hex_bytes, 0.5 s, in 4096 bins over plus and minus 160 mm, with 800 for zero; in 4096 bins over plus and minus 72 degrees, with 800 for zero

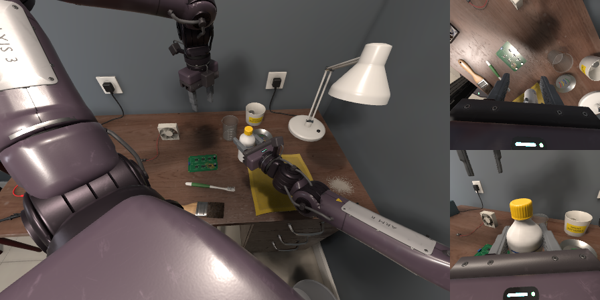R 64 458 425, -51 13 85, 86 0 51, 51. L -73 358 489, 0 100 0, 67 0 74, 56. Camera 1344, 0 78 63, 100 0 0

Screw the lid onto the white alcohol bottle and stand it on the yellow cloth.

5FCB7E3EE70580081F93C9507D77E08017FD7707EB
